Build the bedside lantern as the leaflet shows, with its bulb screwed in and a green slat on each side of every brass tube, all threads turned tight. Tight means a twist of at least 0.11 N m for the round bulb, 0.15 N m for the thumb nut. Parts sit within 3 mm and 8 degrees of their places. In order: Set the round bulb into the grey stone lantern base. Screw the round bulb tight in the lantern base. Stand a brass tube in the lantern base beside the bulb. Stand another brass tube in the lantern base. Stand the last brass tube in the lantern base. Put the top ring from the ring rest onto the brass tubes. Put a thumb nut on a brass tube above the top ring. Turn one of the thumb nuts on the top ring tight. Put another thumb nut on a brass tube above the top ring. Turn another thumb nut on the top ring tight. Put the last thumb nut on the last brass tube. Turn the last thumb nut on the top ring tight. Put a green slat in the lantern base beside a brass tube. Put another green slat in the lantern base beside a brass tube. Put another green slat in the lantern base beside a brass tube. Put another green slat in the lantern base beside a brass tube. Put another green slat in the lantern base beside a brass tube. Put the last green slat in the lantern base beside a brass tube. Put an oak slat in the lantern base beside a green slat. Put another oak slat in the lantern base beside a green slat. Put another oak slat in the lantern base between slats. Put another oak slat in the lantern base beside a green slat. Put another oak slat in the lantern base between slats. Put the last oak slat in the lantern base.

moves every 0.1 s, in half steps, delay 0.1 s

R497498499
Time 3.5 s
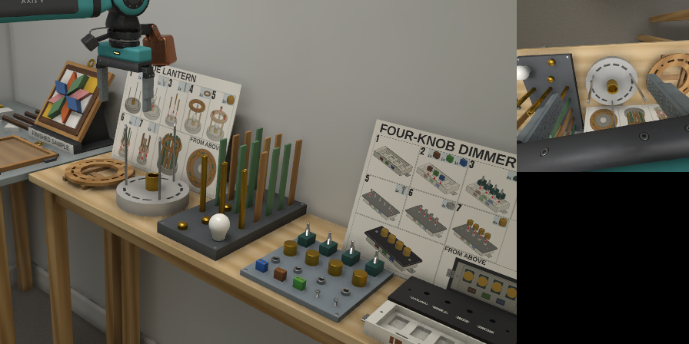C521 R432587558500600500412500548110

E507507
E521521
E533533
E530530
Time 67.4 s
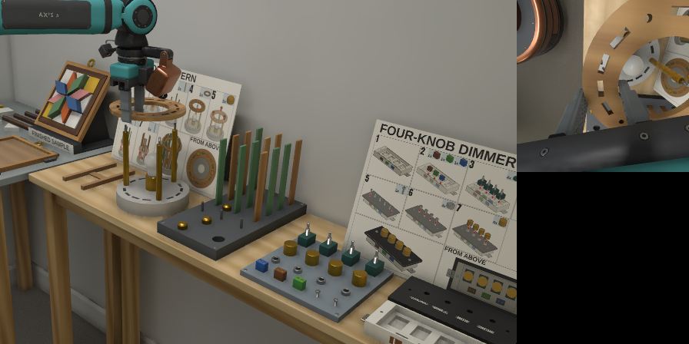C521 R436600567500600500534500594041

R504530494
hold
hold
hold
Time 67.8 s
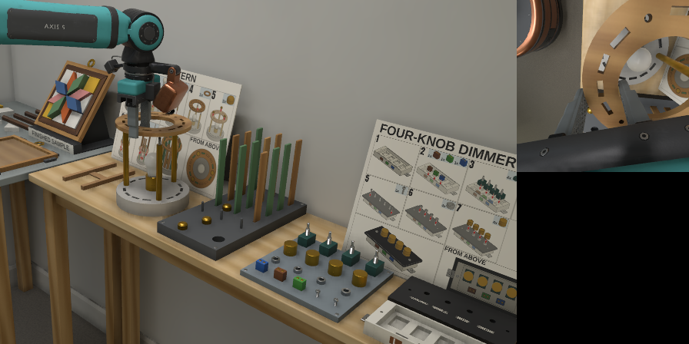C521 R438606566500600500532500595041

R496502501
R496508501
R496514499502498499500
R497516499
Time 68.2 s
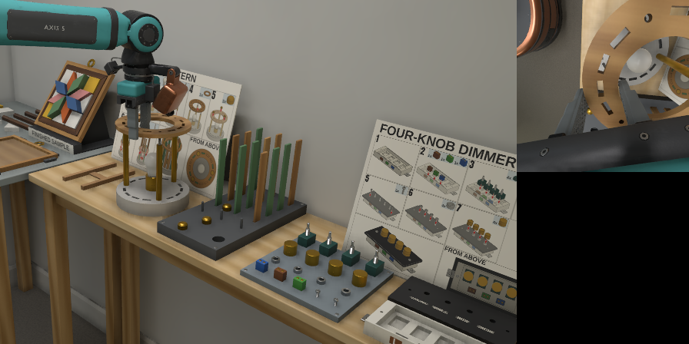C521 R438607566500600500532500595041

hold
hold
R497498499
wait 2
R497504499
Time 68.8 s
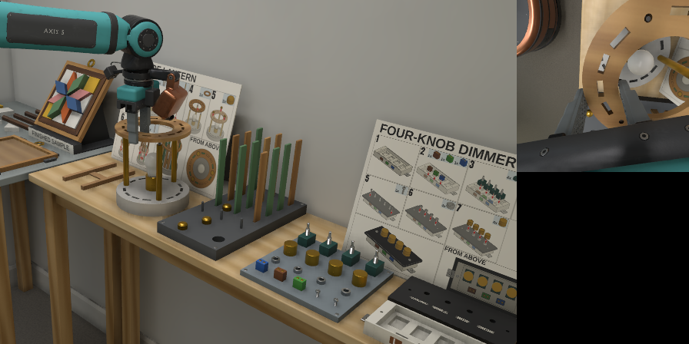C521 R438609566500600500532499595041

R497510499
R497516499
R497516499
R497514499
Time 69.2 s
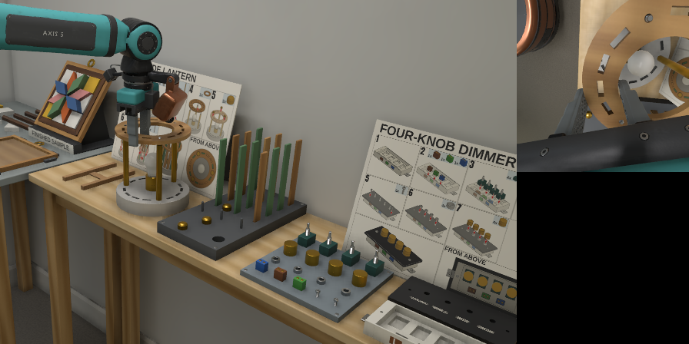C521 R438611566501600502532498595041

hold
R497502499
hold
hold
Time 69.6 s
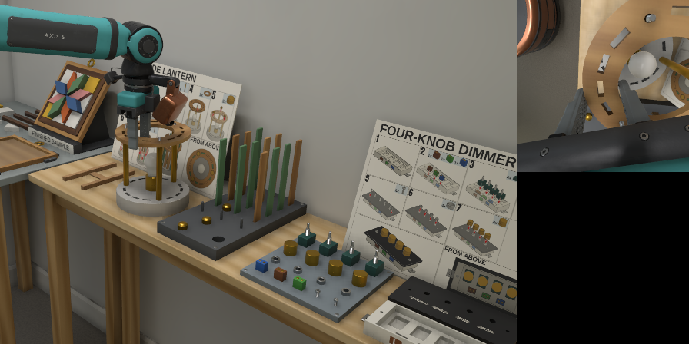C521 R438612566500600501532499595041

R497500499497500499519
hold
hold
R497498499500500500500
R497480499
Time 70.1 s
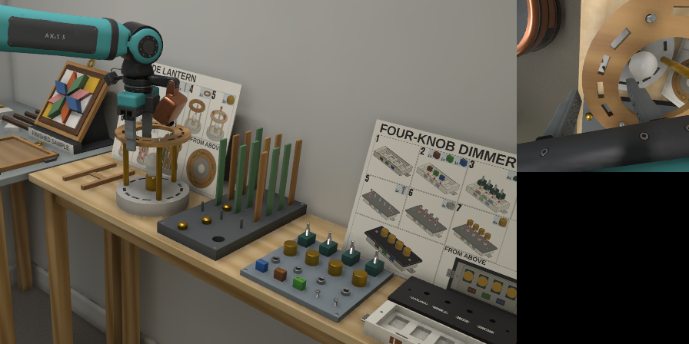C521 R438613566500600500532500595060

R497452499
R497420499500492500500
R497396499500476500500
R504390492500462500500
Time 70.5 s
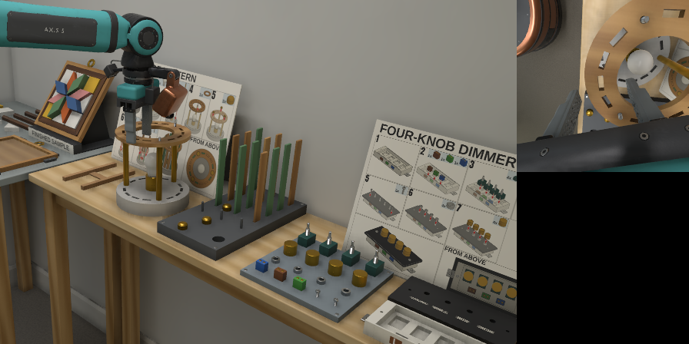C521 R438604566500600500529500596060

R517398481500456500500
R536428460500454500476
R558466439500452500500
R571506425500452500500
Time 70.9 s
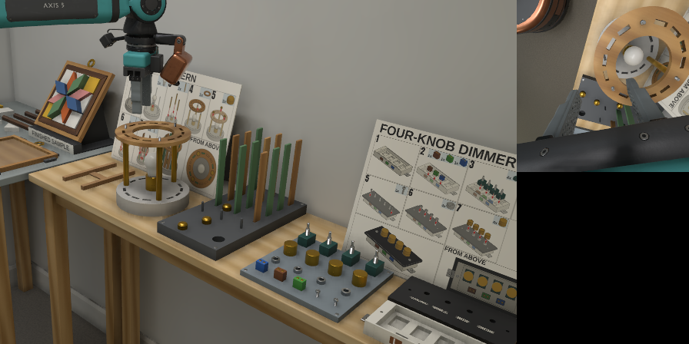C521 R442588562500600500503500600048

R574534420500454500500
R570556423500454500500
R563570431498454500500
R557582439498454498500
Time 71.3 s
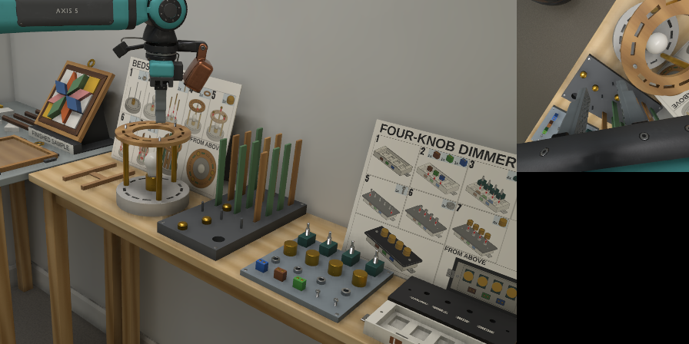C521 R455594549499600501474499597036

R547592447499454498500
R538600457501452498500
R532606464500452500500
R525612472500454500500
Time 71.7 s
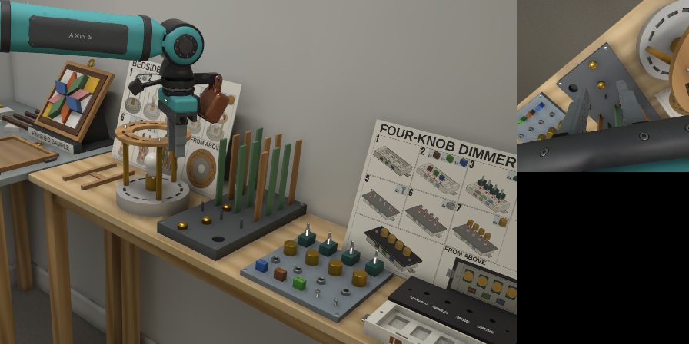C521 R464611540500600501448499585036

R516614479498454499500
R508610486498456499500
R504602493499458499500
R501586496501468499500
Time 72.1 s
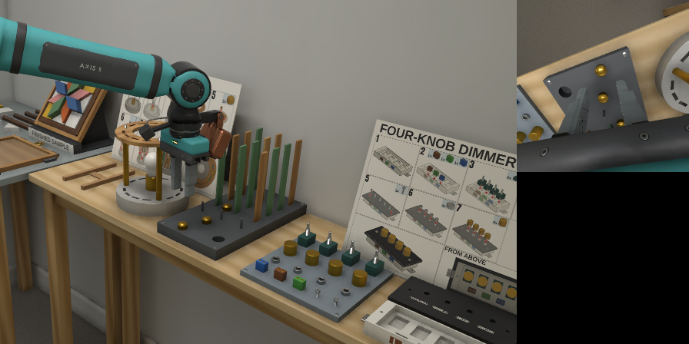C521 R467632537499600500426500567036

R500566497
R498542497
hold
R497506500500500500500
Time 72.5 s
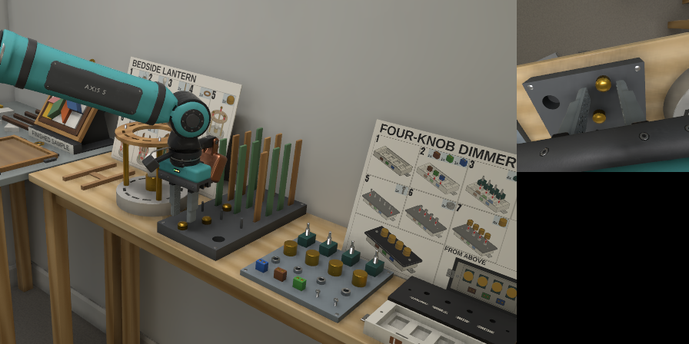C521 R468643536500600500419500559036

R497498500
hold
hold
hold
R497510500
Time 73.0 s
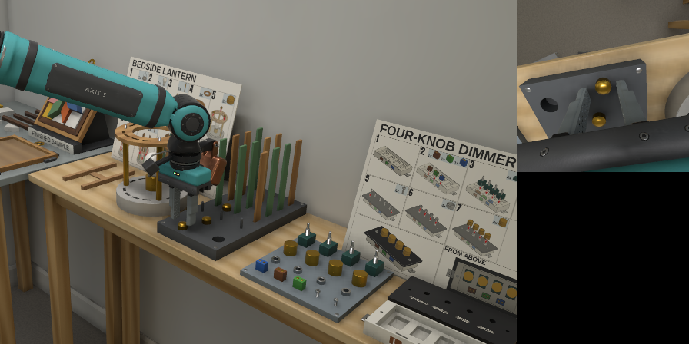C521 R468644536500600500419499559036

R497522500
R497524500
R497516500
hold
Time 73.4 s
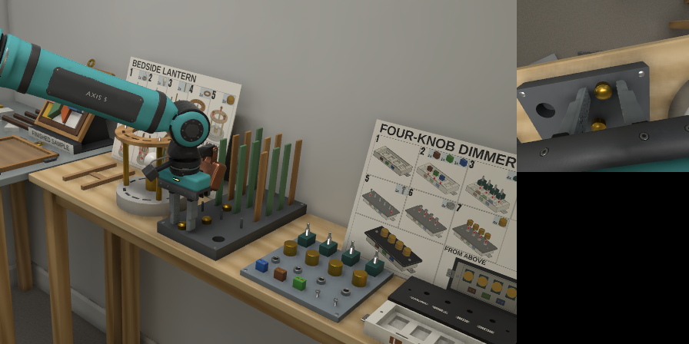C521 R467647536500600500419499559036

hold
hold
R497498500500500500474
hold
hold
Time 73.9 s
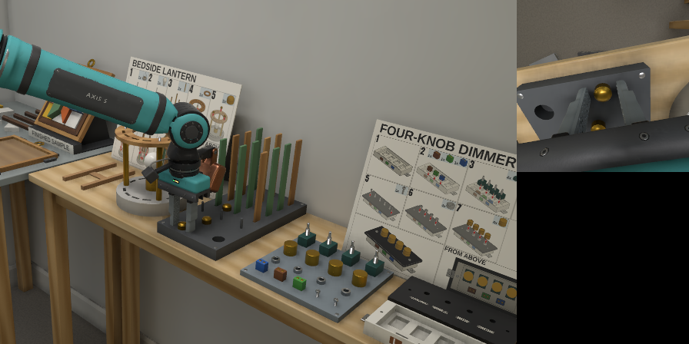C521 R467648536500600500419499559021

hold
R497484500
R497460500
R498428501500492500500
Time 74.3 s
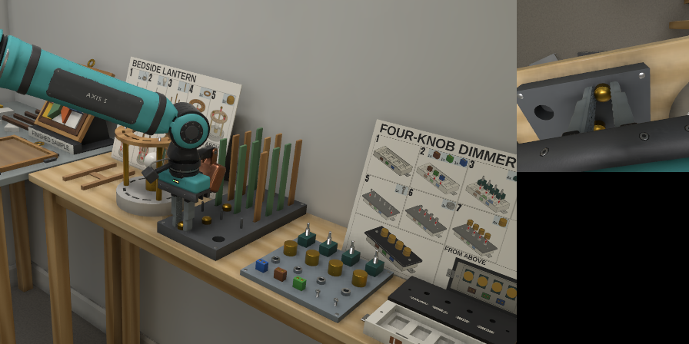C521 R467647536499600500419499559021

R497400502500480500500
R493384507500468500500
R488378515500460500500
R483380526500458500500
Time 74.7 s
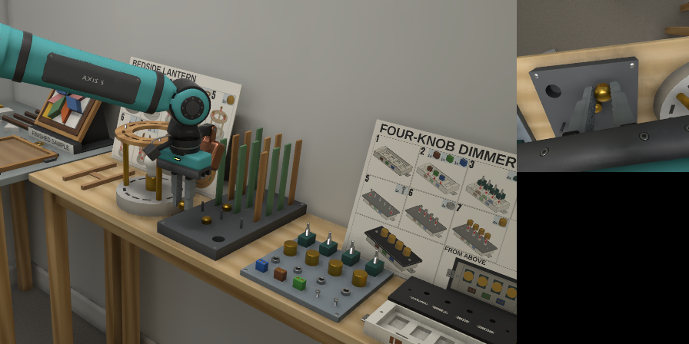C521 R467630537500600500412500548021

R476386537500456500500
R467392551500456500500
R458402563500456500500
R452418577500456500500
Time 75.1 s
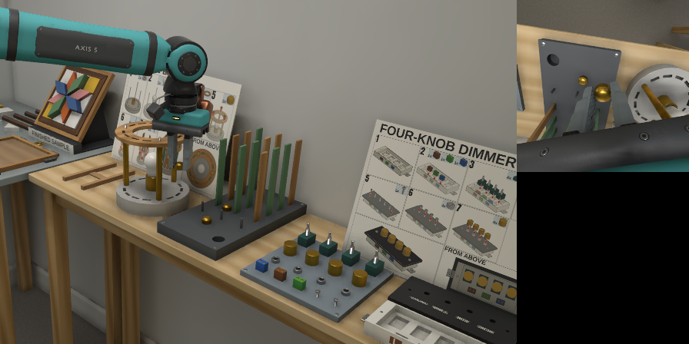C521 R463610544500600500403500523021

R446434586500458500500
R445458590500458500500
R445484585502462500500
R458508566502470502500
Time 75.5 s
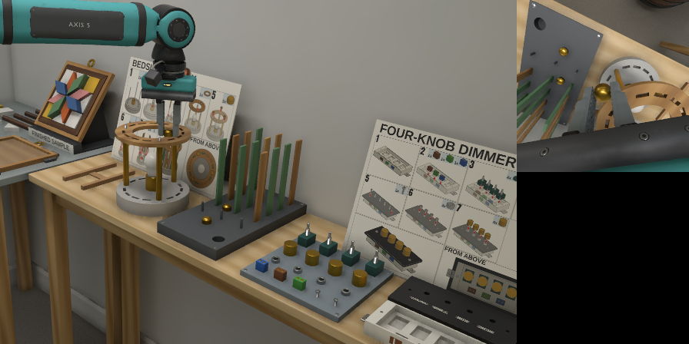C521 R454600559500600499400500496021

R473524538
R488526515
R496516501
hold
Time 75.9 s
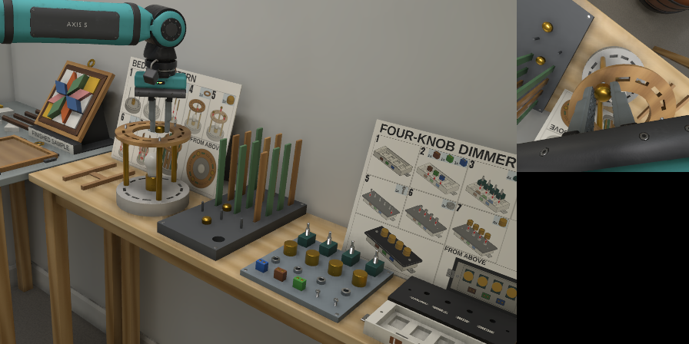C521 R450604566499600500401499486021

hold
R498498500
hold
hold
R496502499
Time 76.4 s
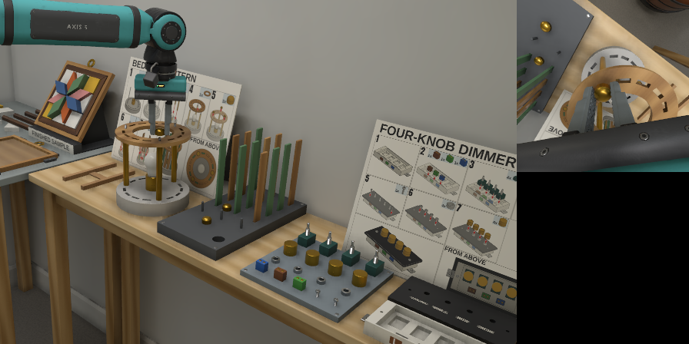C521 R450604566499600500401499487021

R496506499
R496514499
R498516500500506498500
R498514500500542498500
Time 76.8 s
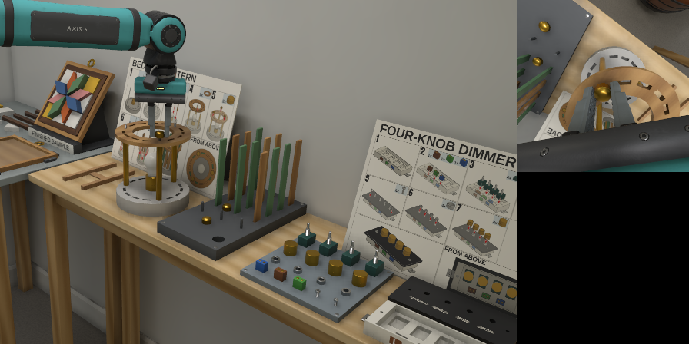C521 R450607566499600500401499487021

R496506499500584498500
R496502500500616500500
R496502500500626500500
R496502499500630500500
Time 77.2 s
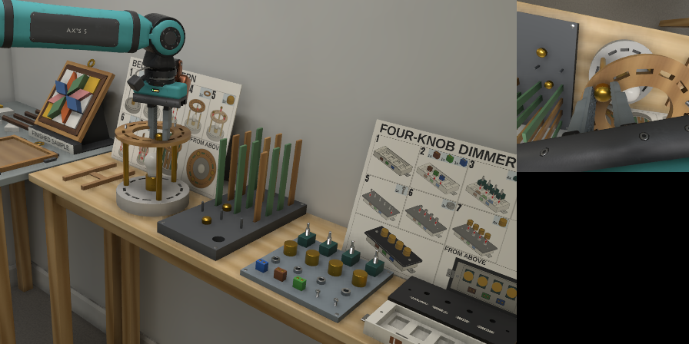C521 R450607566500600500411500545021

R497502499500630500500
R497502500500630500500
R497502500500628500500
R497502501500628500500
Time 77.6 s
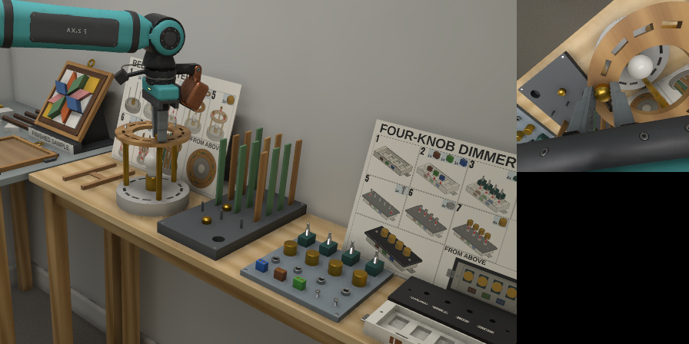C521 R450607566500600500469500595021

R497502501500630500500
R498502500500630500500
R498502500500630500500
R498502501500628500500
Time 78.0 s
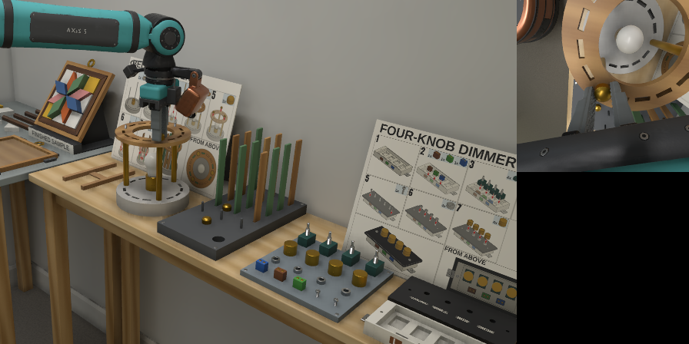C521 R450607566500600500546500589021

R497502499500630500500
R497502500500630500500
R497502500500630500500
R498502499500628500500
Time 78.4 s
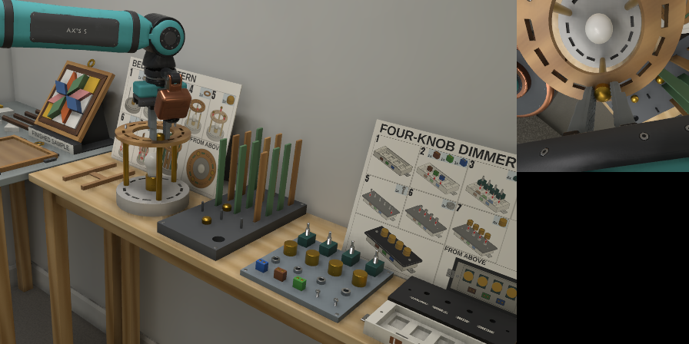C521 R450607566500600500595500530021

R498502499500628500500
R498502500500630500500
R498502498500622500500
R498502499500586500500
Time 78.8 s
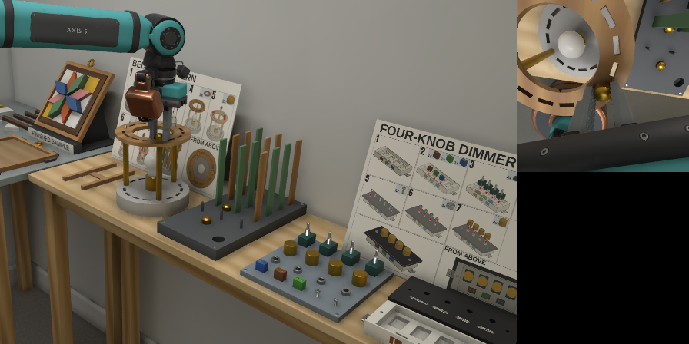C521 R450607566500600500589500455021

R497502499500544500500
hold
hold
hold
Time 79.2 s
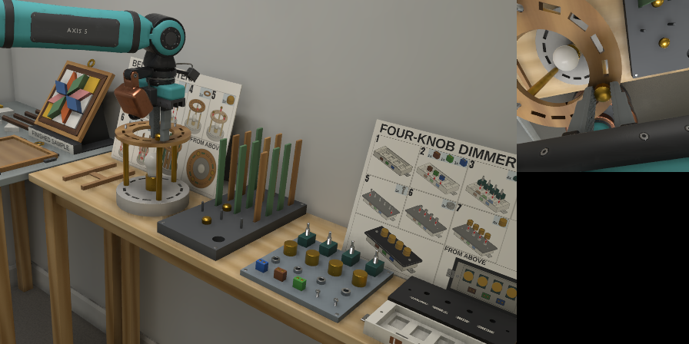C521 R450607566500600500579500439021

R497502500500500500510
hold
hold
hold
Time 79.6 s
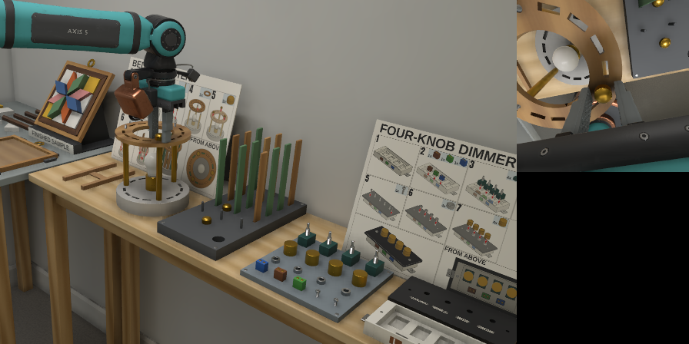C521 R450608567500600500579500439031

R496496498500492500500
R499498498500454500500
R499498498500412500500
R497498499500382500500
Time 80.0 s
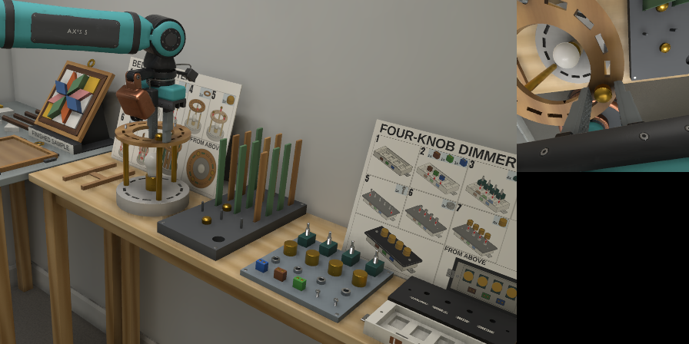C521 R450608566500600500591500459031

R497496499500370500500
R498496499502368500500
R498496498502366498500
R496496499500368498500
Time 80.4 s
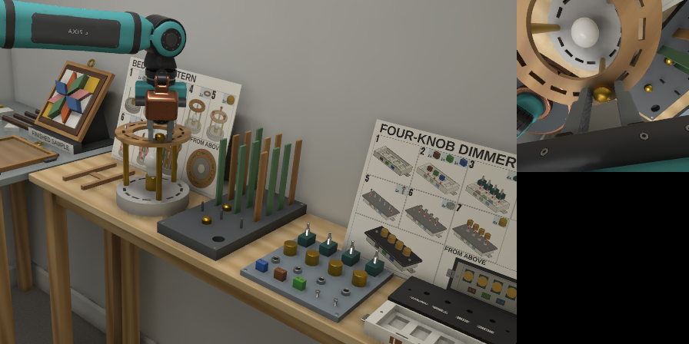C521 R450608566500600500593500537031

R496496499501368498500
R497496501500368500500
R499498499500366500500
R497498499500366500500
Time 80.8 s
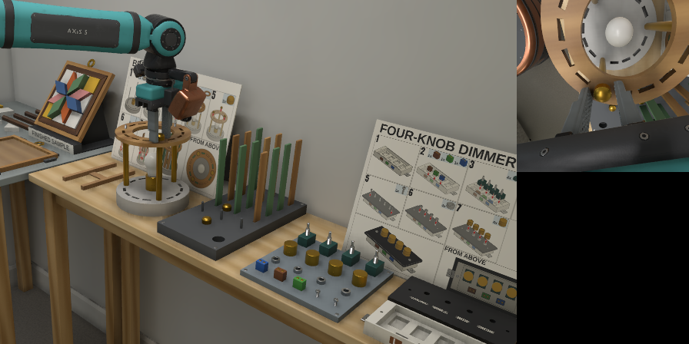C521 R450608566500600500537500593031

R497498499500366500500
R496496499500368500500
R498496498502368498500
R496496499502368499500
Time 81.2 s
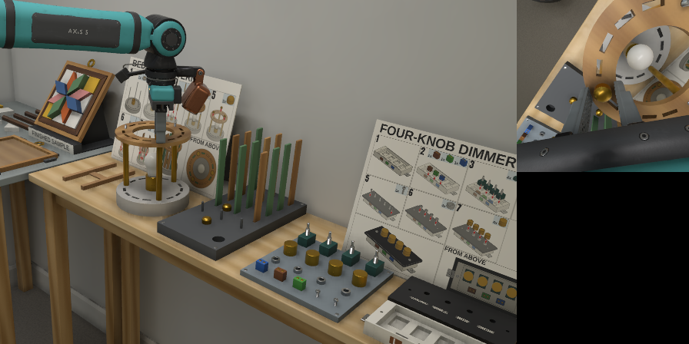C521 R450608566500600500457500590031

R496496498500368500500
R498496499500366500500
R499498498500366500500
R497496499500366500500
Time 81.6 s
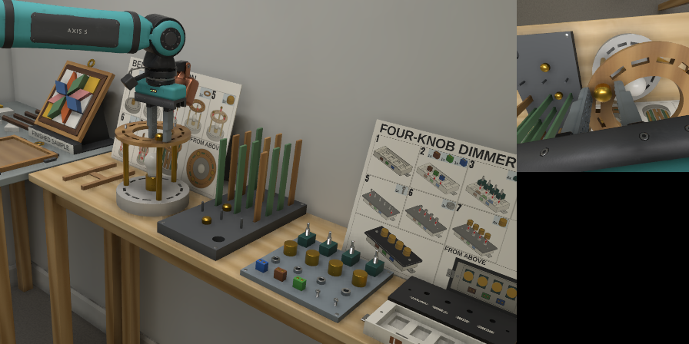C521 R450608566500600500405500530031

R497496499500368500500
R498496498500368500500
R498498498500368500500
R496498499500368500500
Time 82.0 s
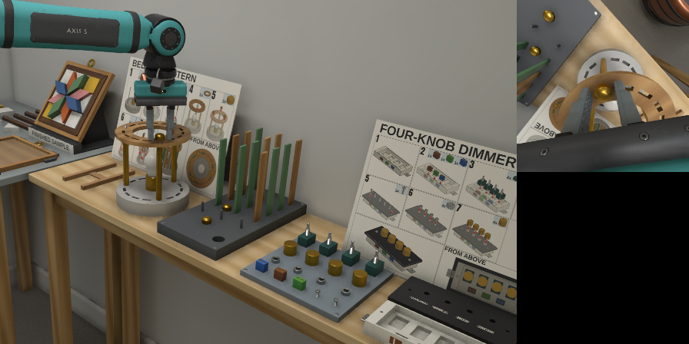C521 R450608566500600500412500452031

R497496501500368500500
R497496500500366500500
R499496498500366500500
R497498499500366500500
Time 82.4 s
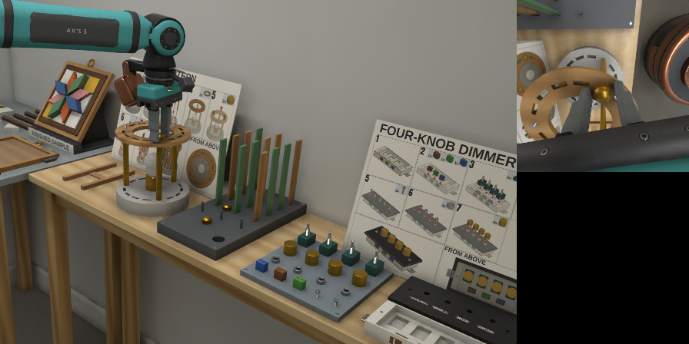C521 R450607566500600500475500403031

R498498499498376500500
R498498500498414500500
R498496500500456500500
R496496499500486500500
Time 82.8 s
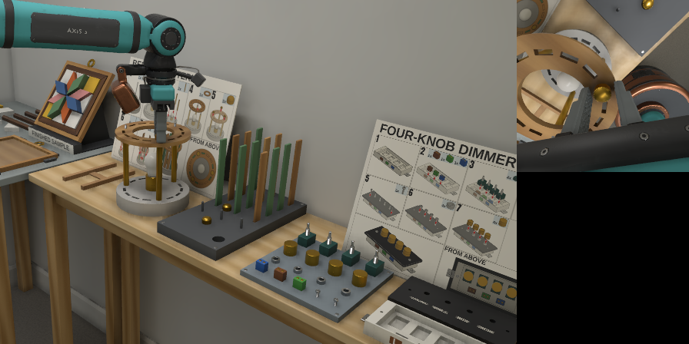C521 R450607566500600500533500405031

R496496499500498500480
hold
R498498499
hold
